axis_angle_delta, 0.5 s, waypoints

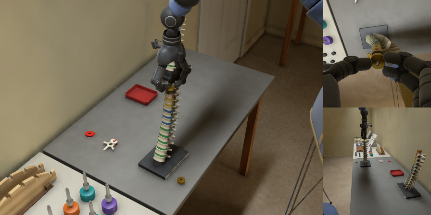R 692 -74 341, 2 5 -100, -65 -76 -5, 19, tips 0 -21 158, 15 20 159, -15 21 160. Base. Camera 597 1093 1183, 8 -78 -62, -99 -11 0

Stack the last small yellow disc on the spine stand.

position: 0.0 0.0 -1.5; rotation: 0.84 -0.54 -0.01 1.3; gripper: 0.5; thumb: 0.0 0.1 -0.1; index: 0.0 -0.1 -0.1; middle: 0.0 -0.1 -0.1
base: 0.0 0.0 0.0
